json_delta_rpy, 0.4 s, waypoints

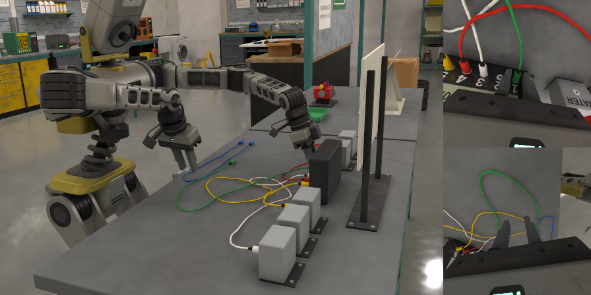R 334 -76 96, 5 34 -94, -99 16 0, 30. L 629 161 49, 34 0 -94, 0 100 0, 24. Base. Camera 916 -1090 491, -41 87 -29, 91 41 -4

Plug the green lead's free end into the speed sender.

{"right": {"position": {"x": -0.1, "y": -0.3, "z": 0.1}}, "left": {"position": {"x": -12.6, "y": 1.5, "z": 21.3}, "rotation": {"roll": 0.1, "pitch": -0.1, "yaw": 0.2}}, "base": {"forward": 0.0, "left": -0.1, "turn_left": 0.0}}
